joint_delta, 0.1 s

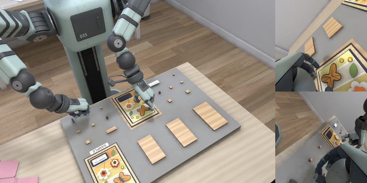R joints 139 36 12 109 -1 -38 -102, 440 -195 847, 0 1 -100, 0 100 1, 0, tips 14 32 90, 16 42 92, 6 36 58, -8 35 52. L joints 124 -2 50 99 60 7 23, 528 31 841, 0 0 -100, -97 -26 0, 31, tips 13 -9 91, 13 -70 91, 6 -36 62, -8 -34 55. Torso joints 629. Base. Camera 1006 -243 1516, -61 32 -73, 51 86 -5

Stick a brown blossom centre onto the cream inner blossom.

R500500500500500500500500t500502500i500499500m500500500r500500500 L504508499509497503495499t500500500i500500500m500500500r500500500 B500500500
